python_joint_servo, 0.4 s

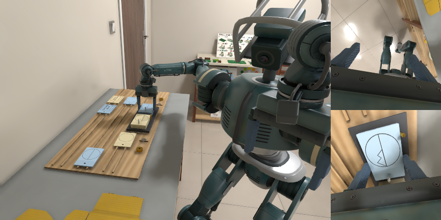R joints 88 133 -86 116 -87 91 -61, 135 -575 56, 1 1 -100, -69 72 0, 73. L joints -26 135 60 104 135 -100 51, 357 215 309, 0 0 -100, 0 -100 0, 110. Torso joints 252. Base. Camera 717 336 560, -55 -71 -43, -79 61 2
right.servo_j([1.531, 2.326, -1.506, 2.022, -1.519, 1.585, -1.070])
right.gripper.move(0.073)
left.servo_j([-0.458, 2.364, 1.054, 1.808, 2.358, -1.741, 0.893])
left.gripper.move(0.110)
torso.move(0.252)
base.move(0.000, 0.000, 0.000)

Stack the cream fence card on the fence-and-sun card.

right.servo_j([1.532, 2.326, -1.508, 2.024, -1.521, 1.583, -1.069])
right.gripper.move(0.084)
